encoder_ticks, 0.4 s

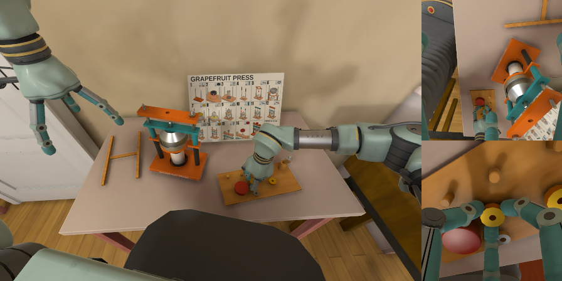R joints 85 24 -108 104 -125 85 2, 452 -79 22, 0 1 -100, -56 -83 -1, 23, tips 0 -18 146, 17 10 146, -17 9 146. L joints 121 73 -88 121 -123 146 46, 333 372 338, 0 0 -100, 64 77 0, 142, tips 0 83 147, 70 -41 147, -70 -41 147. Torso joints 326. Base. Camera 104 18 600, 67 13 -73, 20 -98 0
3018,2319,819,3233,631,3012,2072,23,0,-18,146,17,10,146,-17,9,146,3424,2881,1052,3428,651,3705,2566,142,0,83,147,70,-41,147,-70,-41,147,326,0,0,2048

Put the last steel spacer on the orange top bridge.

3057,2347,836,3276,652,3047,2100,8,0,-6,140,2,1,137,0,1,138,3345,2845,1102,3470,697,3627,2678,123,0,69,147,60,-35,147,-60,-35,147,326,0,0,2048
